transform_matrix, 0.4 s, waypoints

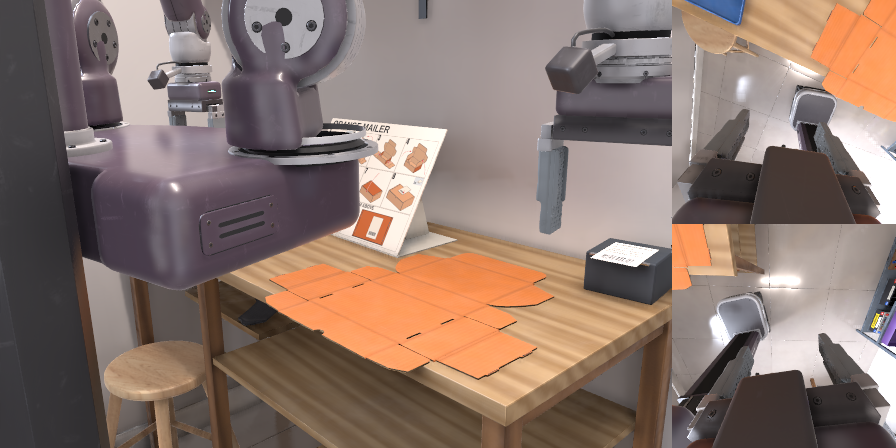R 195 -412 283, 0 0 -100, 0 -100 0, 94. L 379 352 268, 0 0 -100, 0 -100 0, 94. Base. Camera -338 -541 428, 75 60 -26, 62 -78 -3
right matrix: 1.000 0.000 0.000 0.195 0.000 -1.000 -0.001 -0.412 0.000 0.001 -1.000 0.283; gripper: 0.094
left matrix: 1.000 0.000 -0.002 0.379 0.000 -1.000 -0.002 0.352 -0.002 0.002 -1.000 0.268; gripper: 0.094
base: 0.000 0.000 0.000

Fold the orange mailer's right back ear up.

right matrix: 1.000 0.000 -0.001 0.195 0.000 -1.000 0.000 -0.413 -0.001 0.000 -1.000 0.282
left matrix: 1.000 0.000 -0.001 0.380 0.000 -1.000 0.000 0.351 -0.001 0.000 -1.000 0.268
base: 0.018 0.080 -0.139
